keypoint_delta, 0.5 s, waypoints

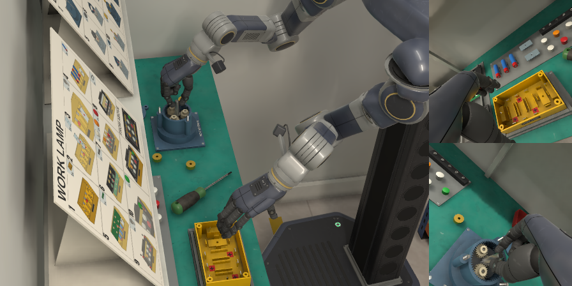R -62 1254 1418, 0 100 0, -96 0 -26, 2, tips 15 34 125, 16 59 126, 6 43 74, -10 40 66, -21 39 59. L 109 1207 986, 0 100 0, 96 0 27, 96, tips 15 12 123, 21 -106 124, 4 -106 125, -13 -107 122, -28 -104 102. Base. Camera 2146, 2 70 71, 100 -3 0

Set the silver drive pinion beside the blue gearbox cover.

R500484500496501499505501501t501512496i502489496m500500495r500500495l500500497 B500500500
